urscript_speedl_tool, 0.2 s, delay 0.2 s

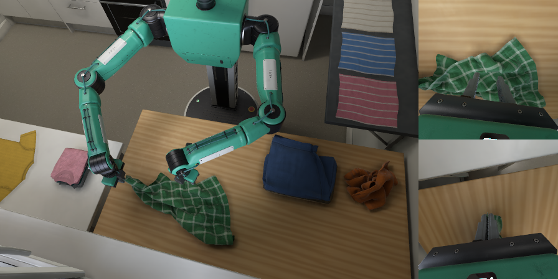R -503 1125 358, 0 100 -1, 23 1 97, 2. L -191 1068 334, 1 100 0, 89 -1 -45, 38. Base. Camera 1984, -9 90 43, 100 9 0

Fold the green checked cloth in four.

speedl(in_tool([0.000, 0.000, 0.000, 0.00, 0.00, 0.00]), a=5) # right
rq_move(255) # right
speedl(in_tool([0.006, -0.158, 0.057, -0.01, 0.01, -0.63]), a=5) # left
rq_move(166) # left
set_base([0.000, 0.000, 0.00])
